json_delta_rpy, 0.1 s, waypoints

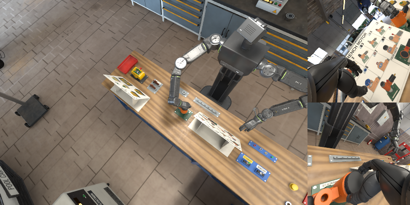R 533 -123 173, -1 1 -100, -62 79 1, 56, tips 13 2 104, 20 71 105, 5 71 105, -8 34 55, -18 33 50. L 413 342 217, 34 0 -94, -87 38 -31, 34, tips 12 -16 104, 20 -62 106, 6 -62 105, -9 -34 55, -18 -33 50. Base. Camera 967 95 1548, -20 -31 -93, -65 76 -12

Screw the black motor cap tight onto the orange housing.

{"right": {"position": {"x": 1.5, "y": -1.1, "z": -0.5}, "rotation": {"roll": -0.3, "pitch": -0.1, "yaw": 0.0}, "grip": 0.48, "thumb": {"thumb_x": 0.5, "thumb_y": 20.2, "thumb_z": -1.0}, "index": {"index_x": -0.5, "index_y": -8.8, "index_z": -0.4}, "middle": {"middle_x": 0.0, "middle_y": -7.0, "middle_z": -1.5}, "ring": {"ring_x": 0.0, "ring_y": 0.0, "ring_z": -2.0}, "little": {"little_x": 0.0, "little_y": 0.0, "little_z": -2.0}}, "left": {"position": {"x": 0.3, "y": -0.7, "z": -0.1}, "grip": 0.43, "thumb": {"thumb_x": -0.1, "thumb_y": 0.1, "thumb_z": 0.0}, "ring": {"ring_x": 0.0, "ring_y": 0.0, "ring_z": -0.1}, "little": {"little_x": 0.3, "little_y": 0.0, "little_z": 0.2}}, "base": {"forward": -0.2, "left": 0.1, "turn_left": 0.0}}
